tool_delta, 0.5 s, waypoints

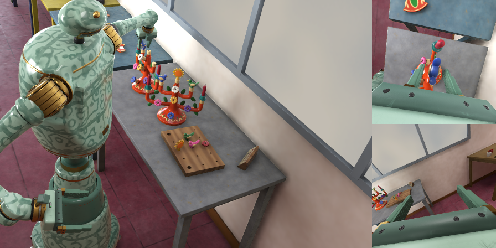R -161 969 777, 94 21 27, 25 12 -96, 110. L -90 1076 2093, -12 97 22, 89 0 46, 47. Base. Camera 2112, 9 61 79, 99 -15 0

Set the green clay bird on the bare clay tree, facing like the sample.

R500500500 L503498470500500500500 B500500500
